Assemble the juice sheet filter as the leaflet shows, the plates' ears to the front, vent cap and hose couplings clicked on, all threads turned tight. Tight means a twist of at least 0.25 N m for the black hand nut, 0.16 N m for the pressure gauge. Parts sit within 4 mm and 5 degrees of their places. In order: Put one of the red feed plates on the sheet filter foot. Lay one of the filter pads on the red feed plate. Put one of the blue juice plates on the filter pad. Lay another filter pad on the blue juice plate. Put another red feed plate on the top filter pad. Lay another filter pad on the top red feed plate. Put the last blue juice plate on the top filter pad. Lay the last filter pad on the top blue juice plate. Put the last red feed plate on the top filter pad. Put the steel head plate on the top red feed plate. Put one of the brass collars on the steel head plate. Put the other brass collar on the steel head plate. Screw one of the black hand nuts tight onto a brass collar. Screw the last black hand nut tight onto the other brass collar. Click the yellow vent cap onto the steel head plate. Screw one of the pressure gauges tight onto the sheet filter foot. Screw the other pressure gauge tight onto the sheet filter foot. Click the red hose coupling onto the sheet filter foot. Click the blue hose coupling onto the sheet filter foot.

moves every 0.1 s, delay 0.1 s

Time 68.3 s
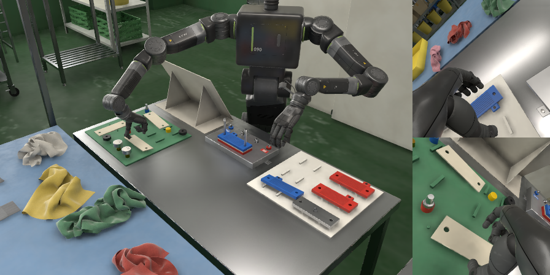C531 R419728629494600494575509565041t515509617i515586618m506544574r490540566l478539560e443640667 L571698572500600500576500565071t515496624i521410626m504410625r487409622l473410609e664658613

R502517501497500503500
R502513501
R501507501
R501503500t500501499i500499498
Rt500503500i500497500
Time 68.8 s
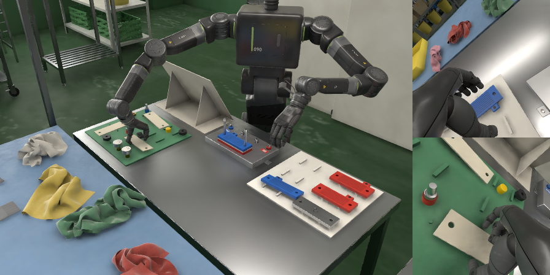C531 R419735630491599492575512565041t515509616i515586618m506544574r490540566l478539560e444643667 L571698572500600500576500565071t515496624i521410626m504410625r487409622l473410609e664658613

R501501500t500507499i501492499m500500498r500500498l501500498
R500502501t500511498i501488499m500500497r500500497l501500497
R500503500t501516497i502482497m500500497 L501499500
Rt501511498i501488498m500500497r500500497l501500497
Rt501505499i501493499m500500497r500500497
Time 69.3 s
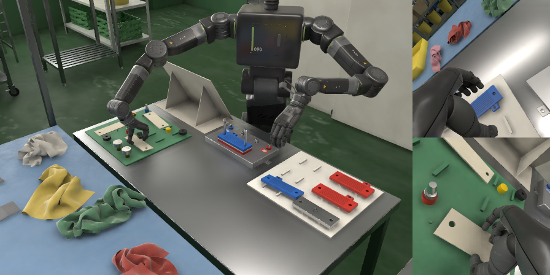C531 R419735630491599492575512565029t515517615i516579616m506544571r490540563l479539557e444644666 L571697572500600499576500565071t515496624i521410626m504410625r487409622l473410609e664658612

Rt500499500i500498500m500500497l500500498
Rt500498500i500500501m500500497r499501498l500501499
Rt500500499i500499499m500500499r499501500
Rm500500501
Rl500500501
Rt500501499i500498499r500500501
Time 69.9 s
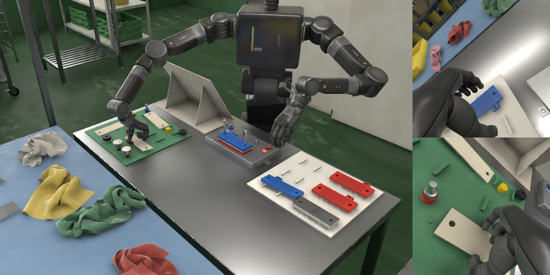C531 R419735629491599491575512565031t515516613i515579615m506544569r490541561l479540555e444644666 L571698572500600499576500565071t515496624i521410626m504410625r487409622l473410609e664658612

Rm500500501
hold
Rt500502499i500496499
Rm500500499
Rt500501500i500498500
R501498501t500500501i500500501m500500501
Rt500499502i500501502m500500501
Rt500498504i500502504
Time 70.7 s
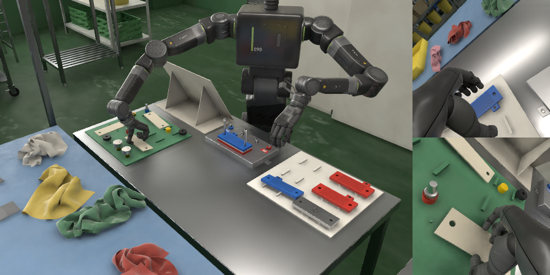C531 R419735629491599491575512565031t515515613i515579615m506544570r490541561l479540556e444644667 L571698572500600500576500565071t515496624i521410626m504410625r487409622l473410609e664658612

Ri500503504
R501501501
Rt500499501i500503502
Rt500498499i500505499m500500505r500499505l500499504
R500504500t500499498i500503500m500500504
